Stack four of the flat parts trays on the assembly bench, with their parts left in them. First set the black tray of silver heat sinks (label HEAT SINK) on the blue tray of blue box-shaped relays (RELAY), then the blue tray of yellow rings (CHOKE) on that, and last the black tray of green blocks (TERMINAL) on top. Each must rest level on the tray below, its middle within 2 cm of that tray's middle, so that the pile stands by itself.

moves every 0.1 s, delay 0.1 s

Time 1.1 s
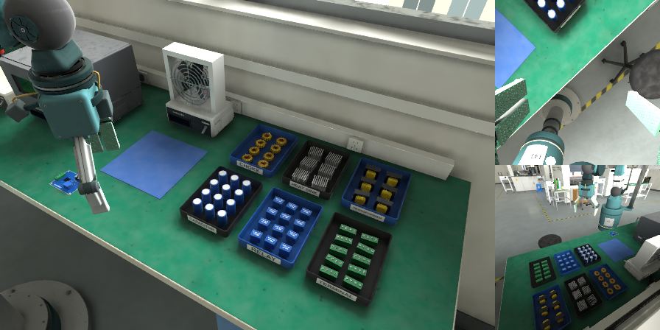C543 R429620367500600500526500403164e302453380

hold
R504502503500499500500
R511504507500498500500
R522508512500496500500
R532512518500494500500
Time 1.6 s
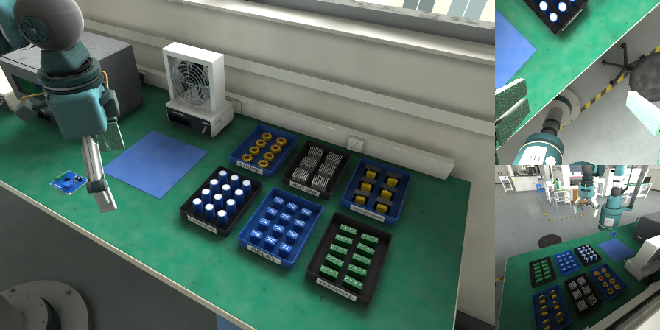C543 R432621369500600500528500404164e305454380

R539515523500493500500
R541515524500493500500
R542515524501492499500
R543516524501492499500
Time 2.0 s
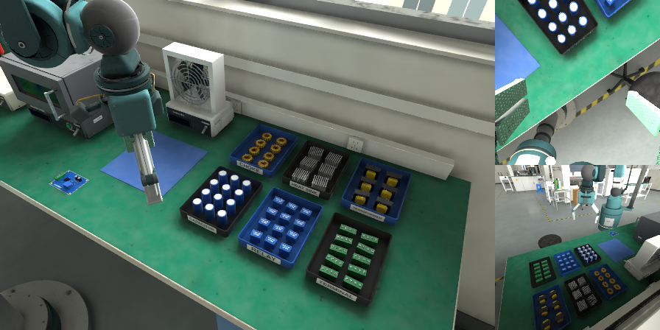C543 R449627379499600499538500408164e322459382

R544516525501493499500
R544516525501492499500
R543515524501492498500
R543516524501492498500
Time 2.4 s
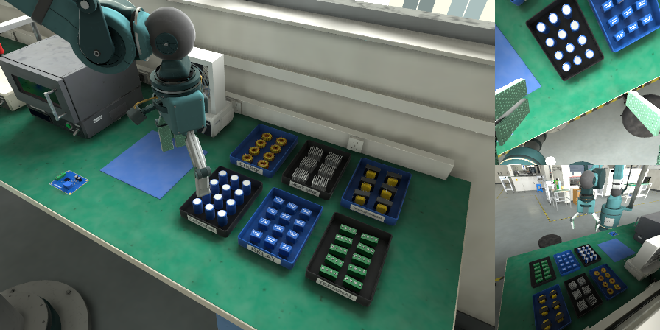C543 R468635389498600499549500413164e341467385

R543516525501492498500
R543516525501493499500
R542516524501493499500
R543517525501492498500
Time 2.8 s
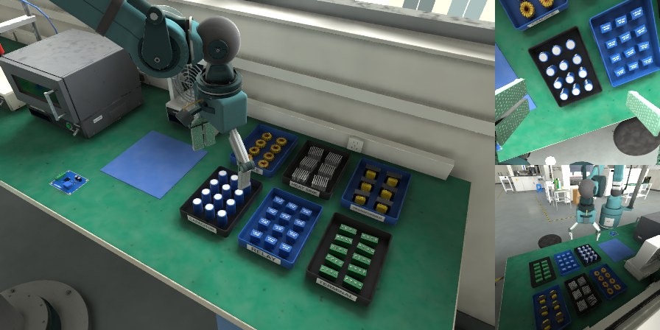C543 R487642400498600499559501419164e357477390

R543516525501492498500
R543516525501492498500
R543516524501492498500
R542516524500493498500
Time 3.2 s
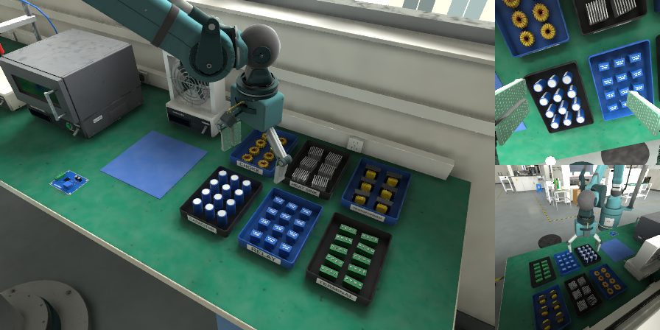C543 R506649411498600500569501427164e372489395

R543517524500493498500
R543518525501492498500
R543518524501492498500
R542517524501493497500
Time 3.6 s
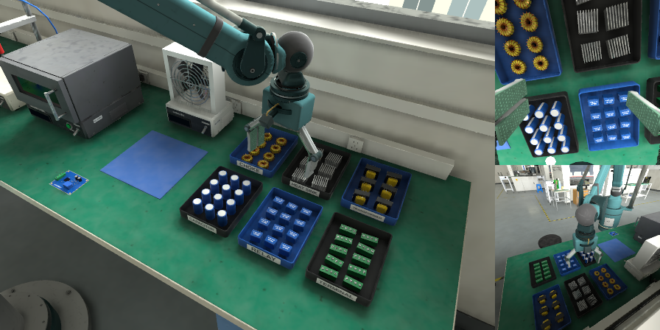C543 R525657422498600499576501436164e387505401

R542518524501493497500
R541518524501492498500
R538517522501493498500
R532514517501495497500
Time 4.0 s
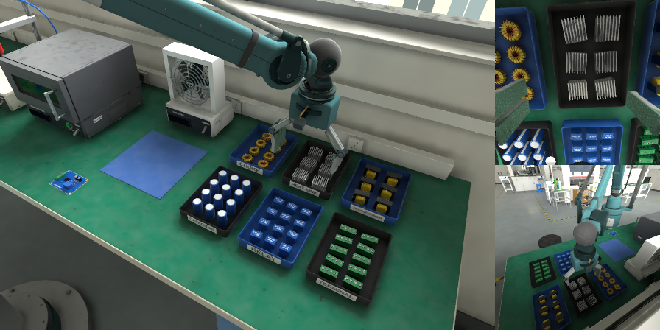C543 R543665433497600499583502445164e399524406

R524510513501496497500
R517507509501497497500
R510503505
R504501502500499498500
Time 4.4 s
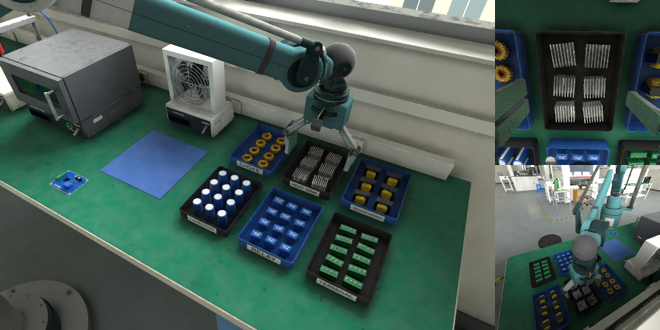C543 R552669438499600500586501450164e406537409

hold
hold
hold
hold
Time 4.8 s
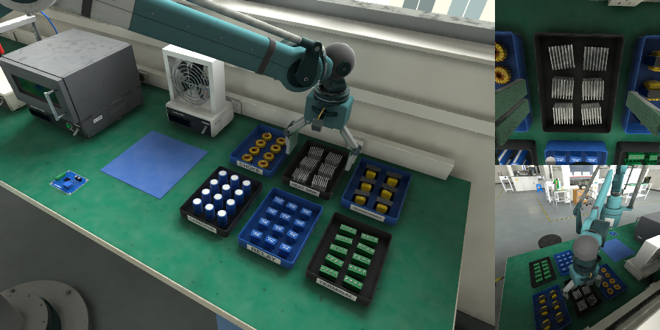C543 R553669438500600500587500450164e406537410

R500507500
R501515501
R501519501
R500517500
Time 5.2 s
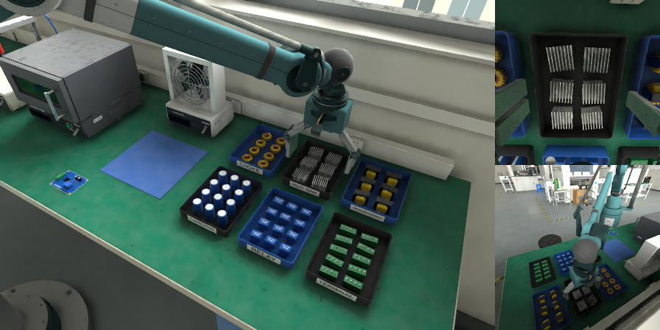C543 R553673438500600500587500450164e406539410

R500514500
R500510500
R500505500
hold
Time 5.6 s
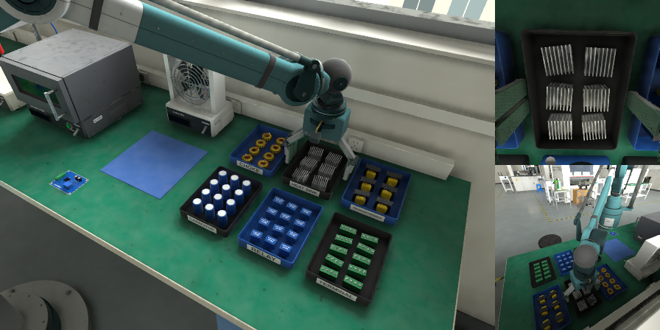C543 R553679438500600500587500450164e408542410

hold
hold
R500500500500500500471
hold
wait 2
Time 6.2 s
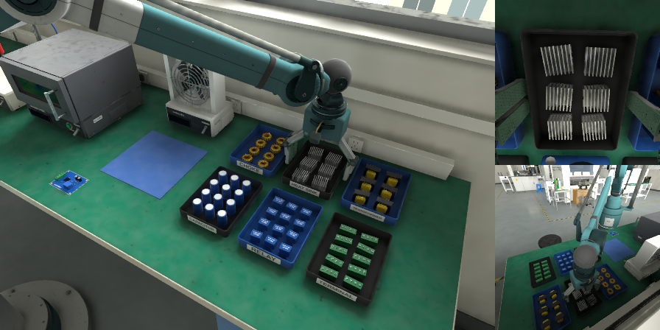C543 R553679438500600500587500450162e408543410

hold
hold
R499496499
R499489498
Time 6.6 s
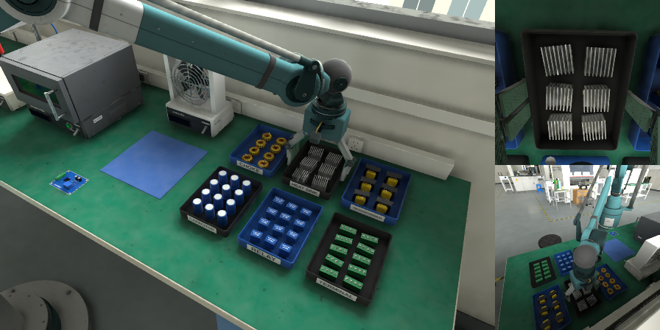C543 R553679438500600500587500450149e408543410

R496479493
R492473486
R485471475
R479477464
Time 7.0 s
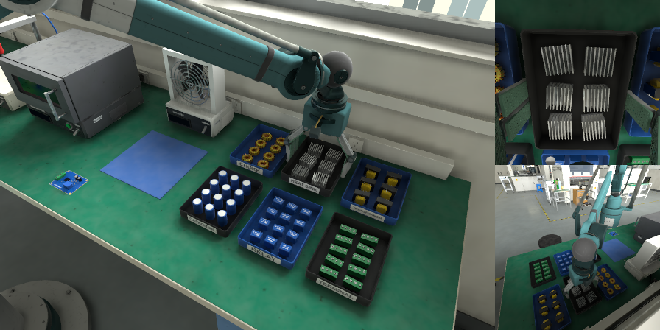C543 R551671435500600499587500450150e405536408

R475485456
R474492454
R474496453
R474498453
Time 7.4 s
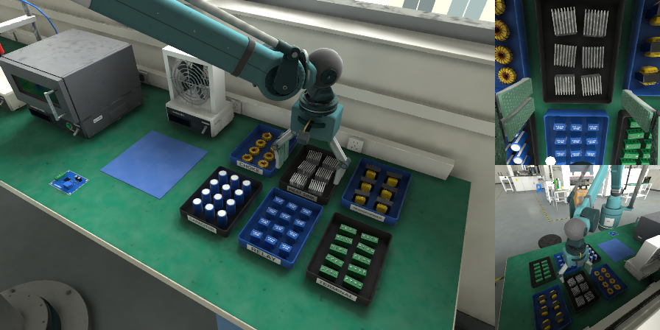C543 R540664417502600500587499450150e397519399

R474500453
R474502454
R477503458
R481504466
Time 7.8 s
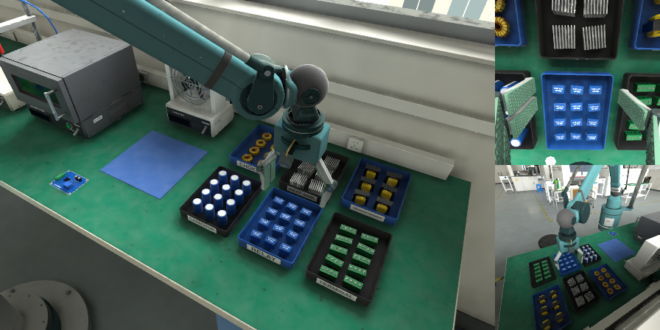C543 R529664397502600501587499450135e391509390

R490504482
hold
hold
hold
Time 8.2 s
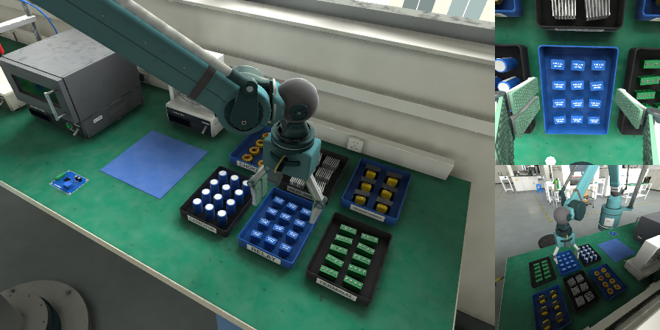C543 R524665388501600500587499450135e389506385

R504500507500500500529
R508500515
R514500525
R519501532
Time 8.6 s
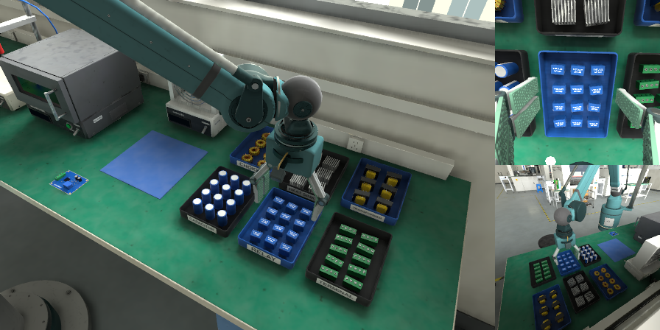C543 R525665391500600500587500450135e390508387

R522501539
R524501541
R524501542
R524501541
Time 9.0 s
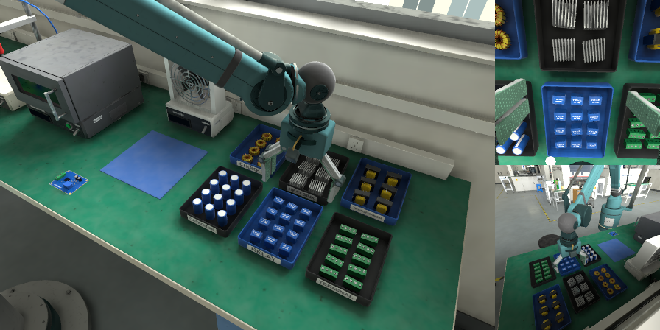C543 R535665407499600500587500450164e396516395

R524502541
R523503539
R520505534
R516506527
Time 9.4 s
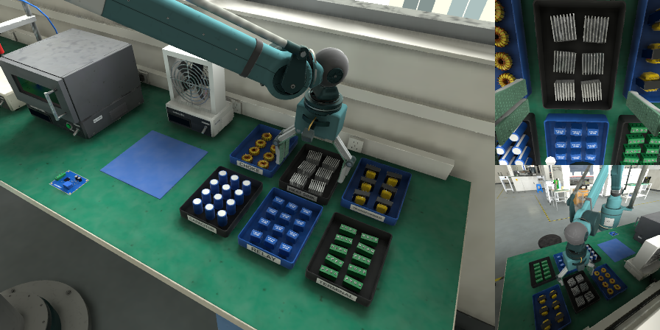C543 R545666425499600499587501450164e401527403

R511508518
R506507510
R503505504
R501502501
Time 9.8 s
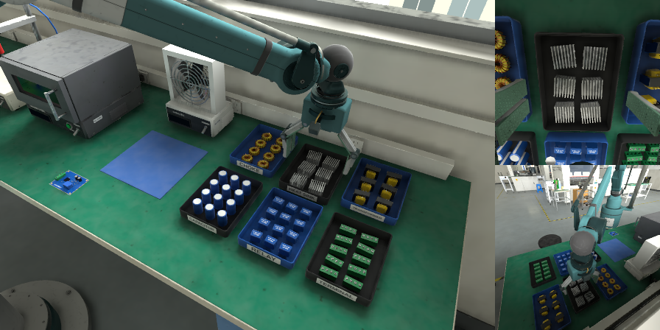C543 R550668434500600499587500450164e404534407

hold
hold
R500508500
R500515500
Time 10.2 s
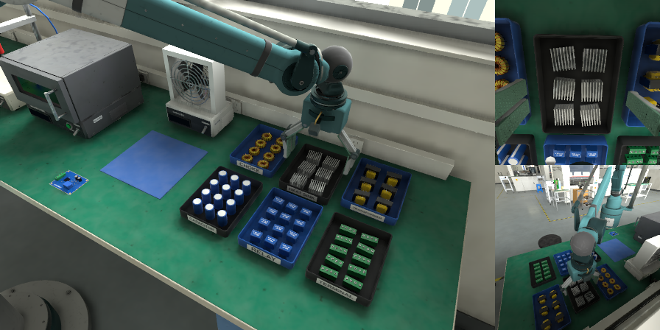C543 R550669434500600500587500450164e404534407

R500519500
R500517499
R500514500
R500510500
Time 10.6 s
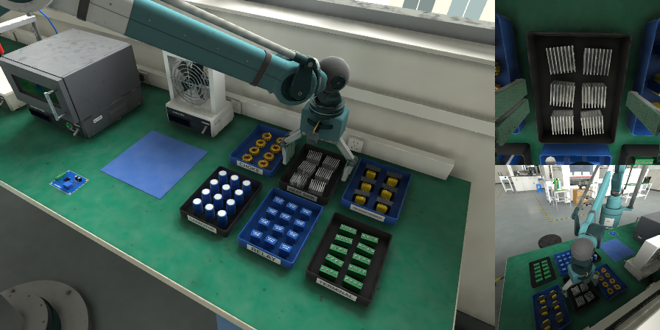C543 R550676434501600500587499450164e406537408

hold
hold
hold
hold
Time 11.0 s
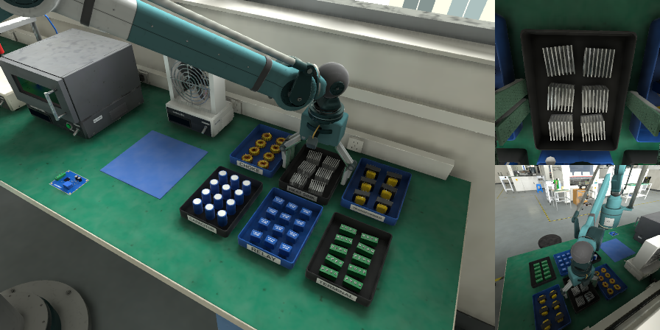C543 R550679434501600500587500450164e407539408

R500500500500500500471
hold
hold
hold
hold
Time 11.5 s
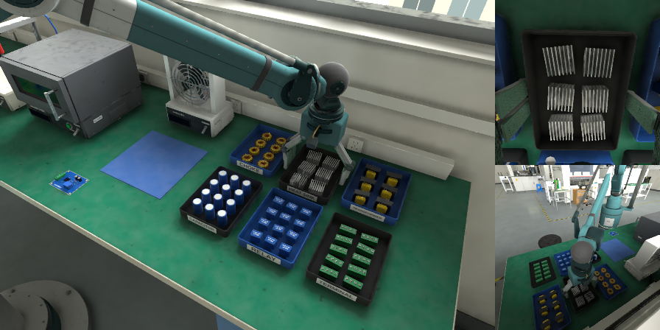C543 R550679434501600500587500450150e407539408

hold
R500499500
R500493499
R499485498
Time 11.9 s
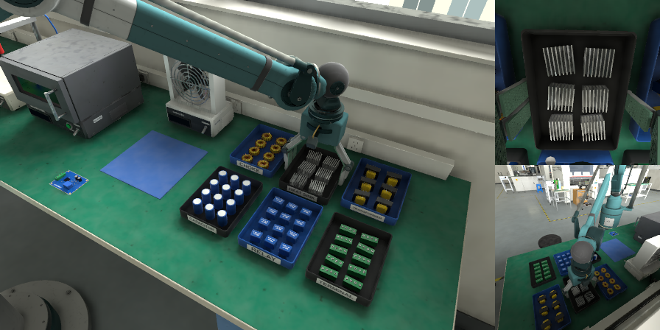C543 R550679434500600500587500450149e407539408

R496475494
R492469487
R485471474
R479478464
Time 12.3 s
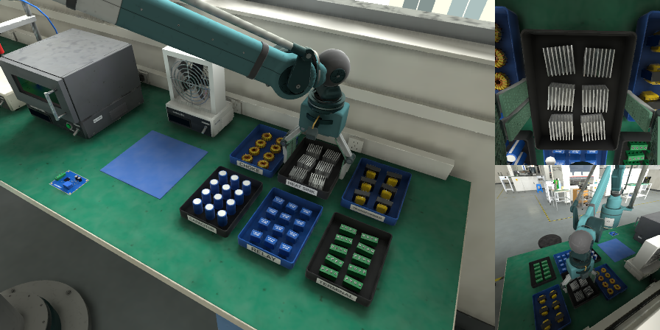C543 R548668429501600500587499450149e403531406

R475487458
R474493456
R475498455
R474499454
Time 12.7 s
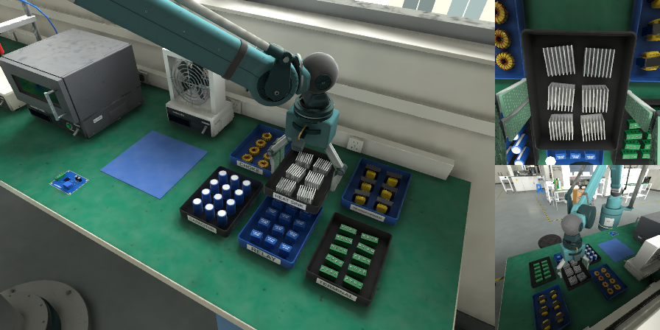C543 R537663411502600501587499450149e396516397

R475500456
R476500458
R480502464
R484503471
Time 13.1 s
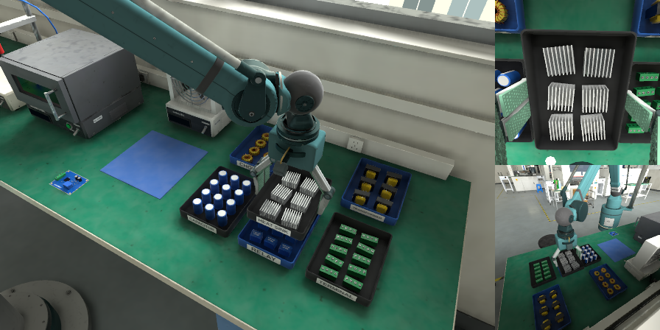C543 R526664392502600501587499450149e390508388

R490506481
R494506488
R498504495
hold
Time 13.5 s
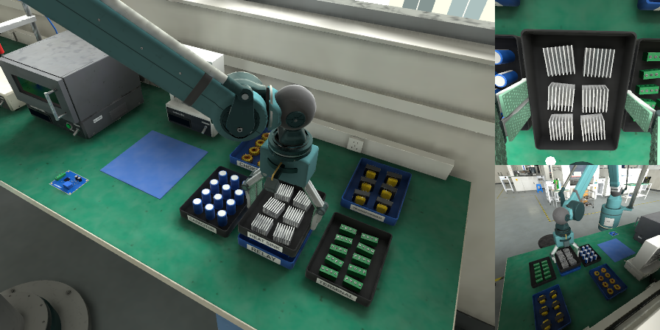C543 R522667384501600500587500450149e389506384

hold
hold
hold
hold
R499503501
